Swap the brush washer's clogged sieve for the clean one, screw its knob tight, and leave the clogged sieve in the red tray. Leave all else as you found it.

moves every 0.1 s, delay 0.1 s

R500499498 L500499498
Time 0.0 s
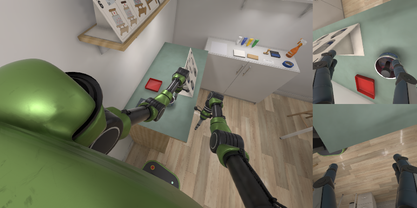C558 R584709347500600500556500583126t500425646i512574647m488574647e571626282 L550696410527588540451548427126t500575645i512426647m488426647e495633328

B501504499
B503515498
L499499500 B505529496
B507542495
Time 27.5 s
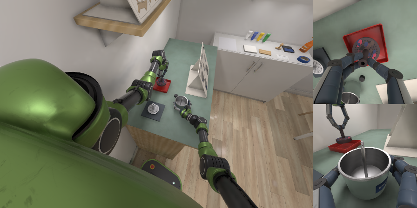C557 R551702385486520597599500514096t500443645i512556646m488557646e561645261 L512683442494600493567509574008t500512644i512487646m488487646e481619349

L502509499
L503518499
L503522498
L502520498
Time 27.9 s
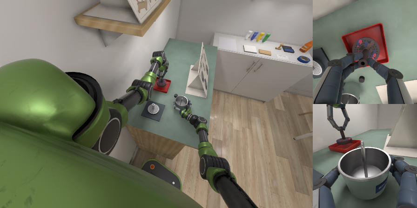C557 R551702385486520597599500514096t500443645i512556646m488557646e561645261 L513685442494600493567509574008t500512644i512487646m488487646e481619350

L500516498
L500512499
hold
hold
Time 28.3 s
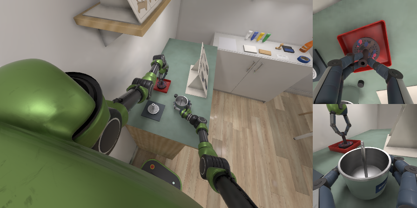C557 R551702385486520597599500514096t500443645i512556646m488557646e561645261 L513692442494600493567509574008t500512644i512487646m488487646e481617351

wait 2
Lt500494498i500506498m500505498
L500500498500501500500t500499500i500501500m500501500
Lt500501500i500498500m500498500
Lt500503500i500497500m500497500
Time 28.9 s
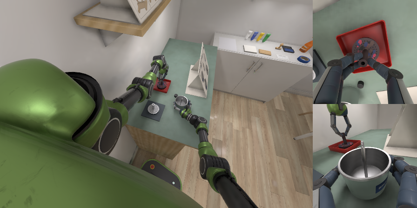C557 R551702385486520597599500514096t500443645i512556646m488557646e561645261 L513692442494600493567509574010t500513645i512486646m488487646e481616351

Lt500504500i500496500m500496500
L500498499t500509500i500492500m500491500
L500485499t500518500i500484500m500484500
L501473497500501500500i500485500m500485500
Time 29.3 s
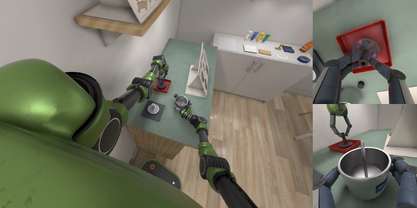C557 R551702385486520597599500514096t500443645i512556646m488557646e561645261 L513692442494600493567509573022t500520645i512481646m488481646e481617351

L501467488500503500500t500511501
L501470474500506500500
L498476459500509501500
L494482447499511501500
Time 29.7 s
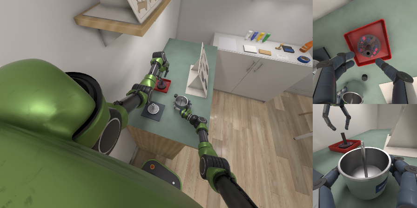C557 R551702385486520597599500514096t500443645i512556646m488557646e561645261 L513682437494600494570509570049t500534646i512468646m488468646e480623346

L489488441499512500500
L485493439499513500500
L482496438499513500500
L481497438499513501500
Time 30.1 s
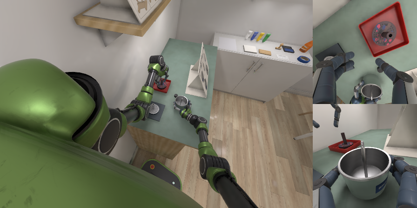C557 R551702385486520597599500514096t500443645i512556646m488557646e561645262 L509678418493600496580508560049t500534646i512467646m488468646e476639331

Ri500481500m500480500 L479499439499512501500
L478501440499512500500
L478503440499512500500
L479504441499513500500
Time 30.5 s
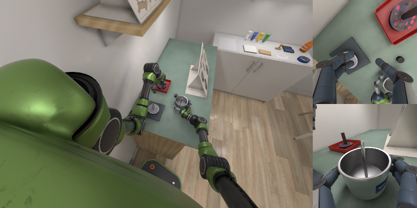C557 R551702385486520597599500514096t500443645i512557646m488557646e561645262 L502678397492600497587509548049t500534646i512467646m488467646e470649315

L481505446499512501500
L484507452498510500500
L489510461498508500500
L493511470499507500500
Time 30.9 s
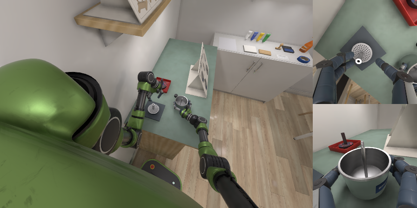C557 R551702385486520597599500514097t500443645i512557646m488557646e562645262 L496679380492600497593509536049t500534646i512467646m488467646e466655299

L496508481
hold
hold
hold
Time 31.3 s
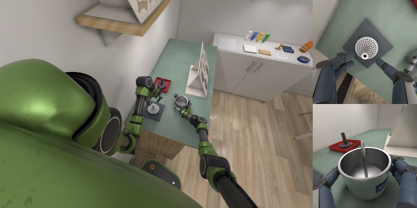C557 R551702386486520597599500514096t500443645i512557646m488557646e562645262 L494682374491600498595509531049t500534646i512467646m488467646e464657292

hold
hold
L501507500t500496500i500504501m500503501
L501513500t500488500i500511501m500511501
L501519500t500488500i500512500m500511500
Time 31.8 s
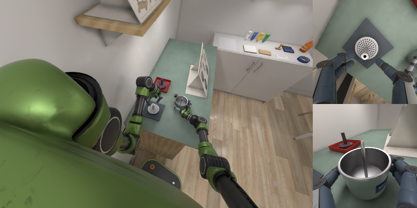C557 R551702385486520597599500514096t500443645i512556646m488557646e562645262 L494683374491600497595509531046t500532646i512469647m488469647e464657291

L500519499t500487500i500513500m500513500
L500516499t500488500i500513500m500513500
L500512499t500496499i500503499m500503499
Lt500489496i500509497m500509497
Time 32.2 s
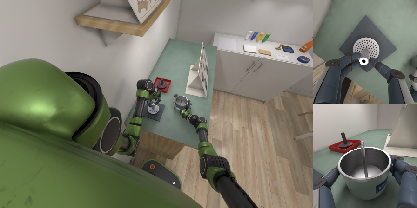C557 R551702385486520597599500514096t500443645i512556646m488557646e562645262 L494689374491600497595509531016t500517646i512484647m488483647e463657290

Lt500499499i500502499m500502499
Lt500492498i500507499m500507499
Lt500486494i500512496m500512496
Lt500478490i500518493m500518493
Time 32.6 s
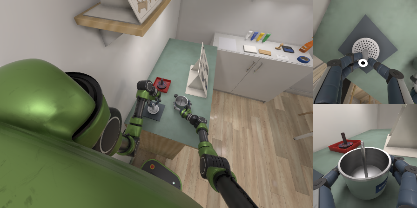C557 R551702385486520597599500514096t500443645i512557646m488557646e562645262 L494691374491600497595509531011t500514645i512486646m488486646e463657289

L501499500t500481490i500515493m500516493
L501492500t500483492i500513494m500515494
L502484500500501500500t500485493i500512495m500514495
L509476502500503500500t500486494m500513495
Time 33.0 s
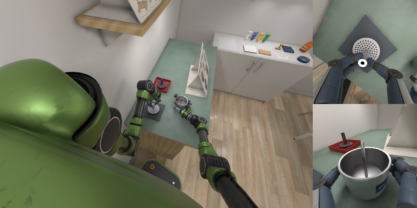C557 R551702385486520597599500514096t500443645i512556646m488557646e562645262 L494690374491600497595509531007t500512644i512488646m488486646e463657289

L518472505500506500500t500487494
L532467509500510500500i500511496
L542465510500512500500t500488495m500512495
L552464511500514500500
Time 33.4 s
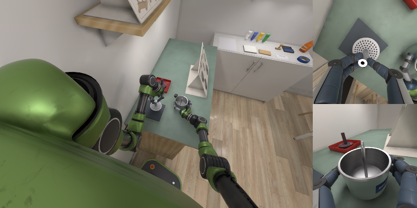C557 R551702385486520597599500514097t500443645i512557646m488557646e562645262 L501680376491600498597509523008t500512644i512487646m488486646e465656295

L557465510500514500500
L560467509500515500500i500510496
L562470509500515500500t500489495
L563473509500515500500
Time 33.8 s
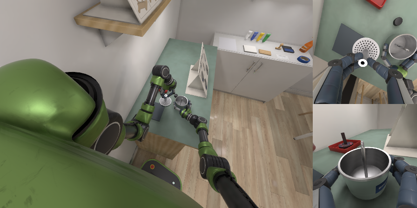C557 R551702385486520597599500514096t500443645i512556646m488557646e561645262 L520668380490600500599510506008t500512644i512487646m488486646e474651308

L564477510500515500500
L561483511500514499500
L556491512500513499500
L543503511500511499500
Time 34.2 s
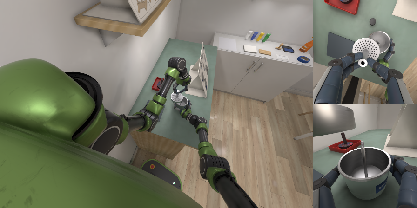C557 R551702385486520597599500514096t500443645i512556646m488557646e561645262 L542661383490599501599510489008t500512644i512488646m488487646e486644319

L530512509500509499500
L515515505
L506513502
hold
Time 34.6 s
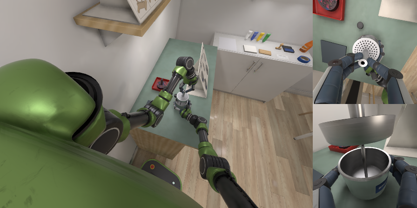C557 R551702385486520597599500514096t500443645i512556646m488557646e561645262 L552665386491600502597510479008t500512644i512488646m488487646e493639323

hold
hold
L500500500
hold
hold
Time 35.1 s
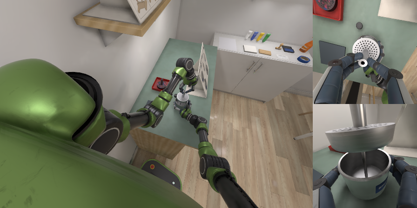C557 R551702385486520597599500514096t500443645i512556646m488557646e561645262 L552666386491600502597509479008t500512644i512488646m488487646e493639323

L501500499501500501500
hold
L501501498501500502500
L500503499
L500506499
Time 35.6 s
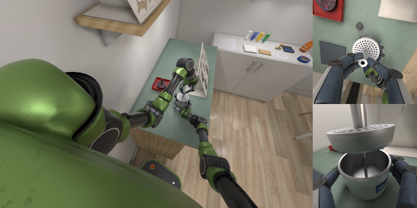C557 R551702385486520597599500514096t500443645i512556646m488557646e561645262 L552667386490599503597510479008t500512644i512488646m488487646e493639322

L500508499
hold
hold
hold
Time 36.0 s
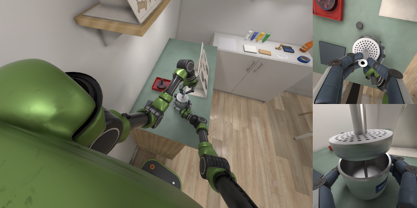C557 R551702385486520597599500514096t500443645i512556646m488557646e561645262 L552669386489599503597511480008t500512644i512488646m488487646e493639322

L500500500
hold
hold
L500507499
L500516499
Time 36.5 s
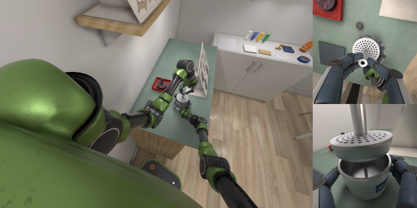C557 R551702385486520597599500514096t500443645i512556646m488557646e561645262 L552669386489599503597511480008t500512644i512488646m488487646e493639322

L500527499
L500532500
L500535500
L500535499
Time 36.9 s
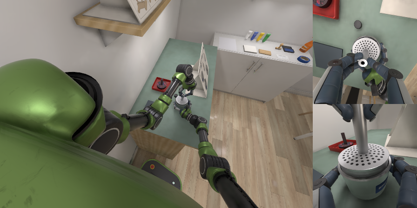C557 R551702385486520597599500514096t500443645i512556646m488557646e561645262 L552678386489599503597511479008t500512644i512488646m488487646e492641320

L500532499
L500527499
L500520499t500490496
L500514499
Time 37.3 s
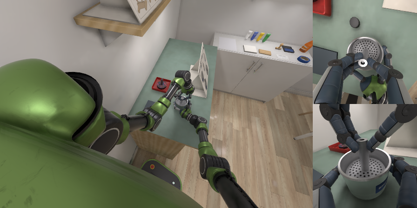C557 R551702385486520597599500514096t500443645i512556646m488557646e561645262 L552689386489599503597511479008t500512644i512488646m488487646e491642319

L500508499
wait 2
Lt500492497i500508497m500509496
L500501500500501500500t500497499i500503499m500503499
Lt500501500i500499500m500499500
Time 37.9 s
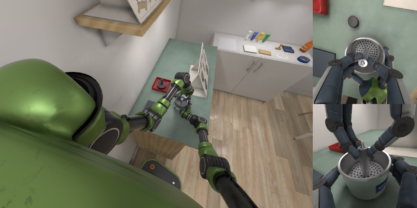C557 R551702385486520597599500514096t500443645i512556646m488557646e561645262 L552692386489599503597511479008t500512644i512488646m488487646e490642318

Lt500502500i500498500m500498500
Lt500503500i500497500m500497500
L500499499t500504500i500496500m500496500
L500494499t500514500i500486500m500487500
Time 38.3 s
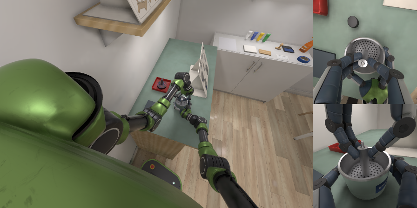C557 R551702385486520597599500514096t500443645i512556646m488557646e561645262 L552692386489599503597511479013t500515644i512485646m488484646e490642319

L500488499t500521501i500479500m500480500
L500481499t500520501i500480500m500481500
L500477502i500487500
L498480516500496499500
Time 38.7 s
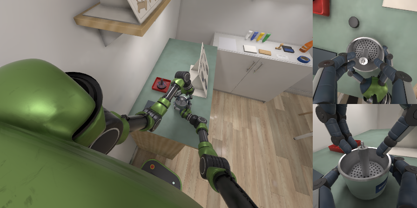C557 R551702385486520597599500514096t500443645i512556646m488557646e561645262 L552689386489599503597511479048t500533645i512468646m488468646e490642319

L496488532499492498500
L493504547499488498500
L490518553499487498500
L485531548500487498500
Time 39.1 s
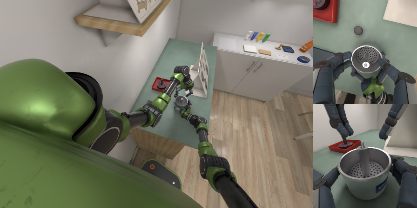C557 R551702385486520597599500514096t500443645i512556646m488557646e561645262 L551685395491600502599509486059t500538645i512462646m488462646e492638325

L482537538500488498500
L484538523501489498500
L489533512501491498500
L494522504
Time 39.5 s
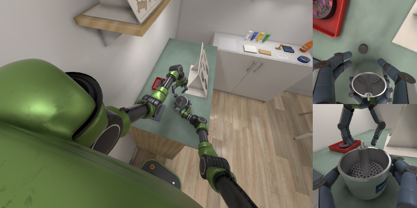C557 R551702385486520597599500514096t500443645i512556646m488557646e561645261 L546696409493600499600507500059t500539645i512462646m488462646e491631334

L498511501
hold
hold
hold
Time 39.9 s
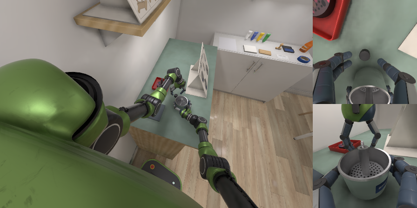C557 R551702385486520597599500514096t500443645i512556646m488557646e561645262 L545702410494600499600506505059t500539645i512462646m488462646e490631334

L500505498t500496500i500504500m500504500
L499511498t500488500i500512500m500512500
L499516498t500488500
L500517499t500488500i500512500m500511500
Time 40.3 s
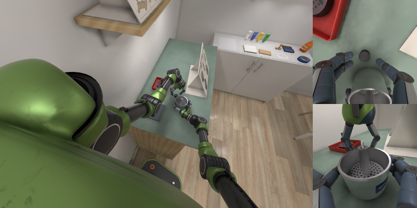C557 R551702385486520597599500514096t500443645i512556646m488557646e561645262 L544704410494600500600506505047t500532646i512468646m488468646e490631334

L500514500t500488500i500512500m500511500
L500511499t500495500i500510500m500510500
L500506499t500495500i500505500m500504500
Lt500496499
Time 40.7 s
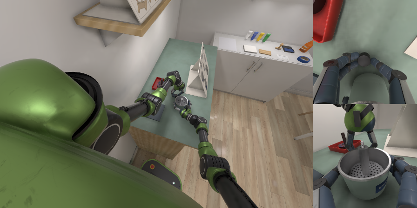C557 R551702385486520597599500514096t500443645i512556646m488557646e561645262 L544709410494600500600506505026t500522646i512479647m488479646e491630336

Lt500487495i500507497m500506498
Lt500480492i500513495m500512496
L500500499t500481492m500513495
L500498499i500514495m500514495
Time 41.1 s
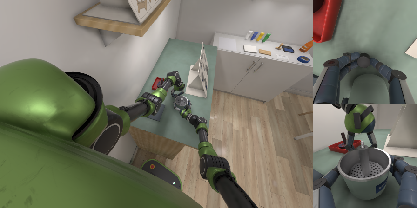C557 R551702385486520597599500514096t500443645i512556646m488557646e561645262 L544709410494600500600506505022t500519644i512480646m488479646e491630336

L500493499m500515495
L500487499500499500500i500515495
L501477499500495500500
L502467498500491500500
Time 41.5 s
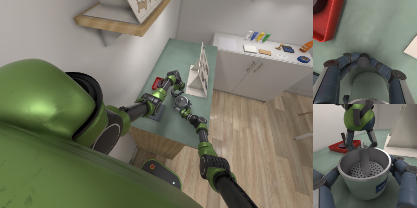C557 R551702385486520597599500514096t500443645i512556646m488557646e561645262 L544707410494600499600506506022t500518644i512480646m488479646e491631335

L503456494500486500500
L505449487500482501500
L505449474500479501500
L505455460500478501500
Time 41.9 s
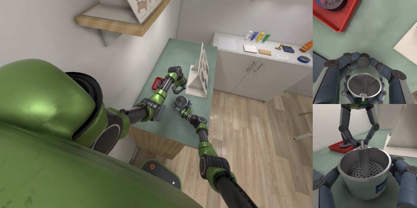C557 R551702385486520597599500514096t500443645i512556646m488557646e561645261 L546692408494600499597506522021t500518644i512481646m488479646e489635330

L506466451500479500500
L508477449500480500500
L512490458499483500500
L516500470499486501500
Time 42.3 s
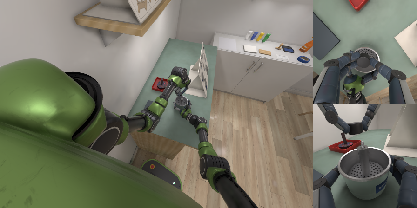C557 R551702385486520597599500514096t500443645i512557646m488557646e561645262 L548681392495600498589506546021t500518644i512481646m488479646e487644318

L513507484
L507509493500496501500
hold
L500503499
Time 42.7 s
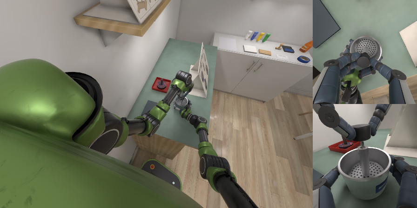C557 R551702385486520597599500514096t500443645i512556646m488557646e561645262 L551683387494600497584507554021t500518644i512481646m488479646e488646313

hold
hold
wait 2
L500500501497500499500
L500500502494500499500
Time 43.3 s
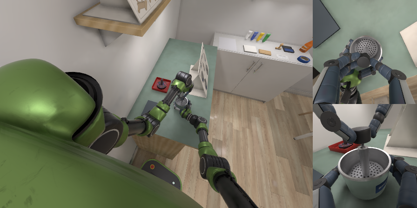C557 R551702385486520597599500514096t500443645i512556646m488557646e561645262 L552683387494600497584507554021t500518644i512481646m488479646e488646312

L500501503
L500503501
L500504500499500500500
L500505499
